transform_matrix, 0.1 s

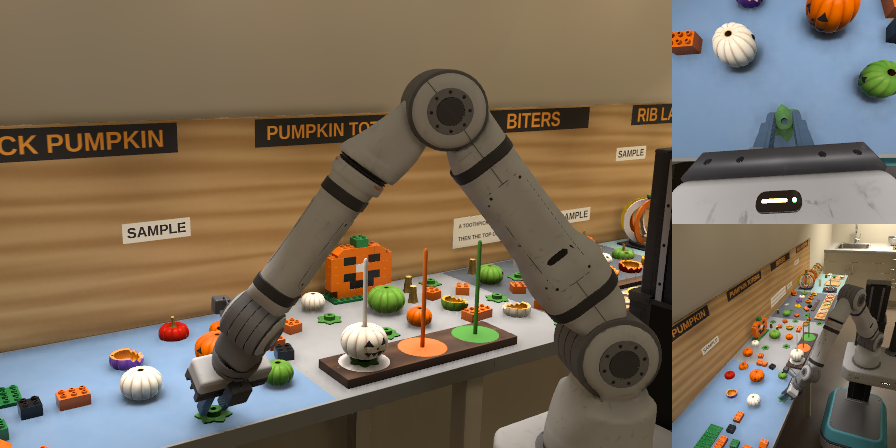R 485 -372 820, 2 -61 -79, -100 -3 0, 23. Base. Camera 867 586 1334, -52 -83 -22, -85 53 1
matrix: 0.024 -1.000 0.020 0.485 -0.789 -0.031 -0.614 -0.372 0.614 -0.001 -0.789 0.820; gripper: 0.023
base: 0.000 0.000 0.000

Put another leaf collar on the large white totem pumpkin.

matrix: 0.024 -1.000 0.020 0.484 -0.789 -0.031 -0.614 -0.372 0.614 -0.001 -0.789 0.830; gripper: 0.018
